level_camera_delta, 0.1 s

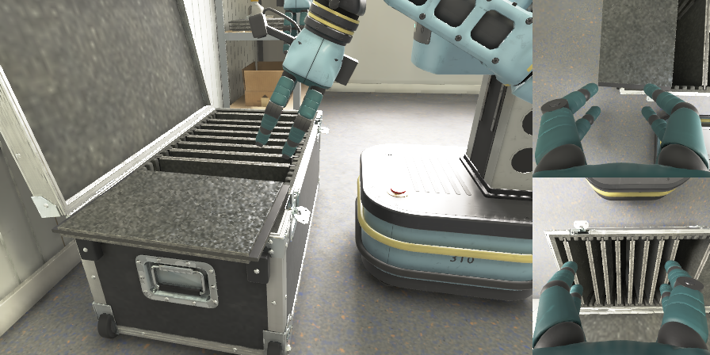R 78 92 970, -1 100 -1, -22 -1 -98, 112, tips 19 -66 131, 19 66 131, -19 66 131, -19 -66 131. L 16 154 469, -40 91 10, 19 -2 98, 60, tips 19 37 131, 19 -38 131, -19 -38 131, -19 38 132. Camera 642, -1 43 90, 100 3 0

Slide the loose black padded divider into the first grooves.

R514495546501500499500i500500500 L472528491499492524480t500495499i500507499m500507499r500493499
